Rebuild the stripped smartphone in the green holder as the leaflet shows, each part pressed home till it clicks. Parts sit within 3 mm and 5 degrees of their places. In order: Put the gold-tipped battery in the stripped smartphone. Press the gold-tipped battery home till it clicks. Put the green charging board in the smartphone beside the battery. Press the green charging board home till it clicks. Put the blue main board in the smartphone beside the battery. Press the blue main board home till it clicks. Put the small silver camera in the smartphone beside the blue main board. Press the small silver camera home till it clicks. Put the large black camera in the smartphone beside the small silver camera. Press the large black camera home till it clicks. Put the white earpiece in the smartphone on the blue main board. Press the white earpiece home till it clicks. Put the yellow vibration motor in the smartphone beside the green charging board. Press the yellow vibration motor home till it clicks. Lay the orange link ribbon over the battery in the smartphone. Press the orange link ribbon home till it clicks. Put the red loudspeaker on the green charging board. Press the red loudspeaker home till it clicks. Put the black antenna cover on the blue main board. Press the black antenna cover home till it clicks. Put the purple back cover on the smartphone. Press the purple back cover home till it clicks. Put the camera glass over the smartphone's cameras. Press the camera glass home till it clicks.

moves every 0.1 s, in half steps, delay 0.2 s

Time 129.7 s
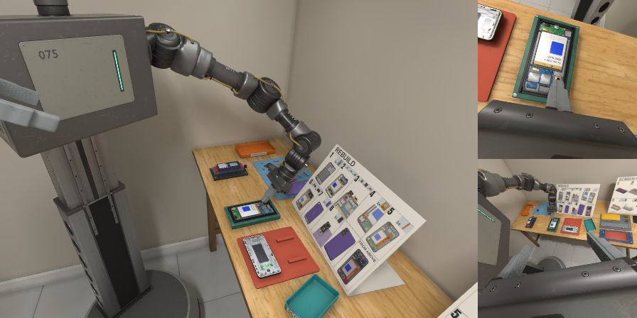C531 R433536337559557557567503426110e348533271 L526673456445582483469499595000e523574487

L500494500
L500506500
L498510500
hold
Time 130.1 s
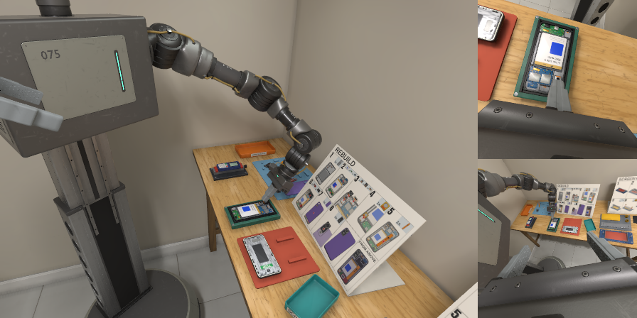C531 R433536337559557556567503426110e349533271 L526672456445582483469500595000e523574487

hold
hold
hold
L500482500
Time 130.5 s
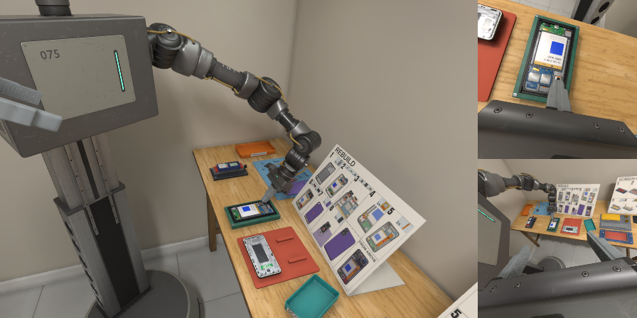C531 R433536337559557556567503426110e349533271 L526673456445582482469500595000e523574487

L502462502500502498520
L507452514499512494500e508458539
L509460526498524489500e510458533
L513474535497532487500
L516488540497536485500
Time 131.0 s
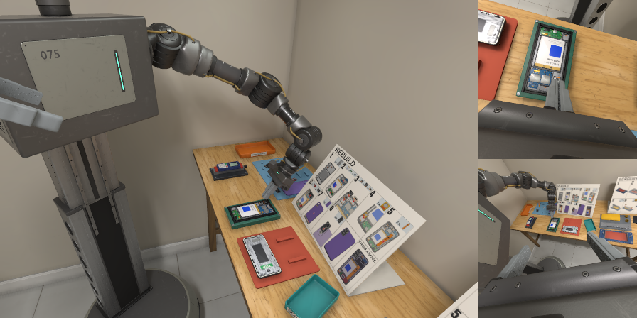C531 R433536337559557557567503426110e349533271 L527666458447583485474500596016e524568493

L518496543499538484500
L518500541499540484500
L518502543499540485500
L520502543499540485500
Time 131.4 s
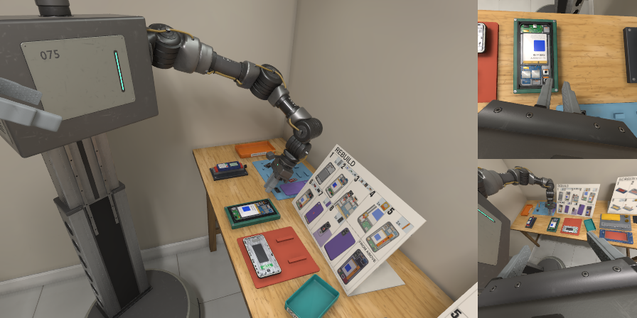C531 R433536337559557557567503426110e349533271 L530664466453588496498503600020e525563497

L520502541499540485500
L520500541501540486500
L520500541502540488500
L520500541502542488500
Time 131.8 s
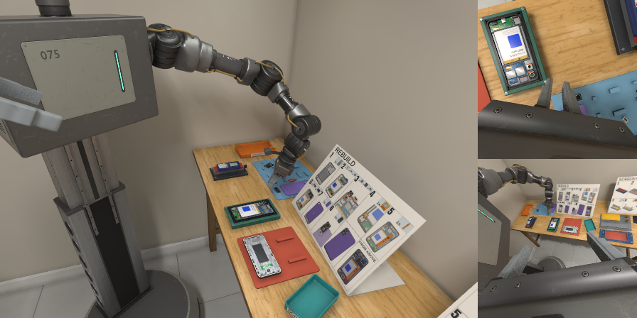C531 R433536337559557557567503426110e349533271 L534664474463593507525503597020e525561500

L520500539502542490500
L522500539502542490500
L522500539504540493500
L522498539504540493500
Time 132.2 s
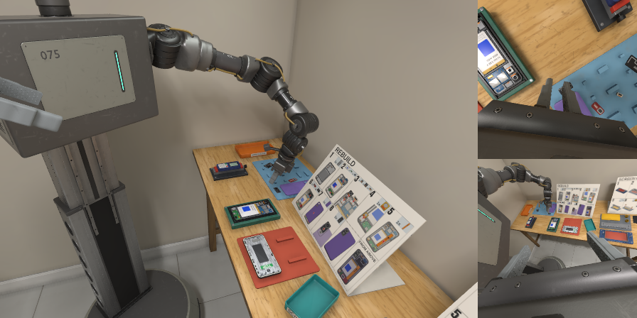C531 R433536337559557557567503426110e349533271 L538664482473595517551499586020e524559502

L520498539506542493500
L520498539506542493500e500484510
L521498537508542493500
L521496535507540495500
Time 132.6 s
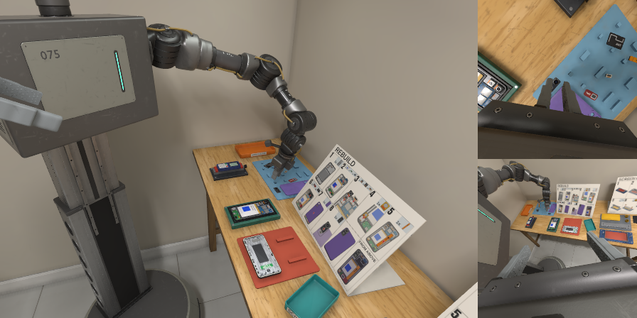C531 R433536337559557557567503426110e349533271 L542664489484595526573494568020e524557504

L521496535507540495500
L523496537509540496500
L521498537511542496500
L519498535511542498500
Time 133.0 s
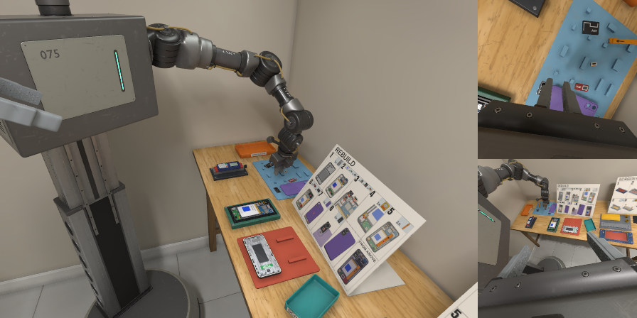C531 R433536337559557557567503426110e348533271 L546663496495594534588488546020e524554506

L520498533511540498500
L519496535511540498500
L520498533513540499500
L517498534515540499500
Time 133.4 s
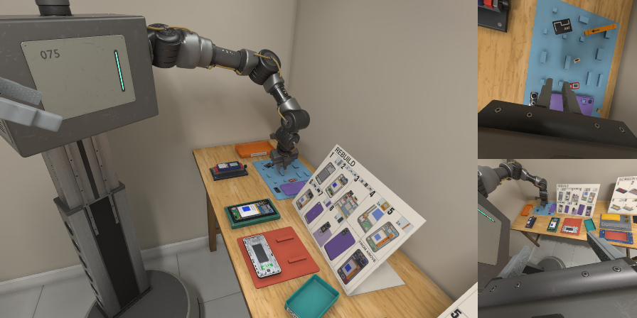C531 R433536337559557557567503426110e348533271 L550663503507591540597485518020e523554509

L518500532515540499500
L518498532516540501500
L518500532516538501500
L516500532516538501500
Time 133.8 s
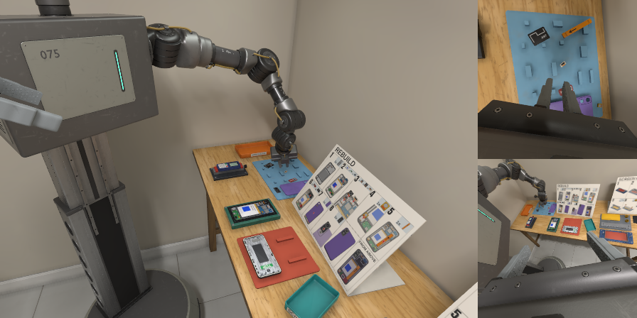C531 R433536337559557556567503426110e348533271 L554663510519587545598484490020e522553511

L513502533518538502500
L514502531518538502500
L512502529520536502500e500498502
L512504529520536502500
